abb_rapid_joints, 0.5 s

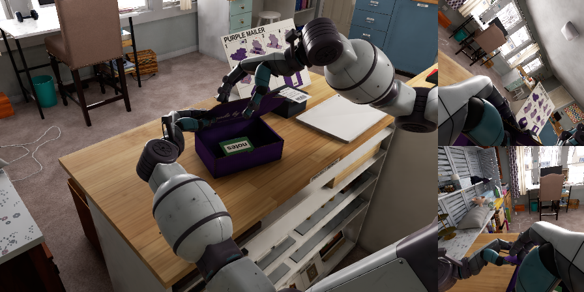R joints 60 25 -45 121 32 -82 83, 654 85 244, 8 62 -78, 99 -13 0, 82, tips 21 8 153, 30 108 154, 8 113 154. L joints 39 20 -10 86 94 -57 28, 767 84 161, -14 -99 -5, -99 13 11, 1, tips 14 -42 152, 29 -55 150, 6 -72 156. Torso joints 532. Base. Camera 105 647 652, 61 -56 -57, -68 -74 0
T_ROB_R: MoveAbsJ [59.5,25.1,-45.0,121.3,31.6,-81.8,83.2], vmax, fine, tool0;
T_ROB_R: g_MoveTo 82.1;
T_ROB_R: Set_thumb [21.4,8.0,153.3];
T_ROB_R: Set_index [30.1,108.4,154.4];
T_ROB_R: Set_middle [7.6,112.5,154.5];
T_ROB_L: MoveAbsJ [39.2,19.7,-9.8,86.1,93.8,-56.8,28.0], vmax, fine, tool0;
T_ROB_L: g_MoveTo 1.2;
T_ROB_L: Set_thumb [13.7,-42.1,152.3];
T_ROB_L: Set_index [29.2,-54.9,149.5];
T_ROB_L: Set_middle [6.0,-72.3,156.0];
Set_torso [531.6];
Set_base [0.0,0.0,0.0];

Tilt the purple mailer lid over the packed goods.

T_ROB_R: MoveAbsJ [58.8,26.3,-44.7,120.5,32.9,-80.7,82.6], vmax, fine, tool0;
T_ROB_R: g_MoveTo 77.2;
T_ROB_R: Set_thumb [21.4,8.7,153.2];
T_ROB_R: Set_index [30.1,108.2,154.4];
T_ROB_R: Set_middle [3.8,101.5,154.2];
T_ROB_L: MoveAbsJ [38.9,19.7,-9.3,87.2,93.7,-56.2,27.3], vmax, fine, tool0;
T_ROB_L: g_MoveTo 0.0;
T_ROB_L: Set_thumb [23.0,-60.0,147.8];
T_ROB_L: Set_index [29.5,-52.9,148.5];
T_ROB_L: Set_middle [6.7,-60.9,150.9];
Set_base [-0.2,-0.2,0.0];
